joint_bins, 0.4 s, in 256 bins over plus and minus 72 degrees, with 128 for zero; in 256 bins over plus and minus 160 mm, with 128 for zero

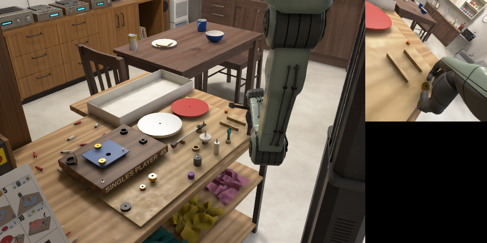R joints 76 6 90 -10 -60 17, 202 -531 17, 0 0 -100, -1 -100 0, 19, tips 22 29 129, 23 83 130, 8 53 89, -13 48 79. Torso joints 734. Base. Camera 56 831 869, 28 -81 -52, -94 -33 0

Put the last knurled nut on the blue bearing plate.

128 128 126 128 130 128 40 128 130 128 128 127 128 128 128 128 128 128 128 128 128 128 128
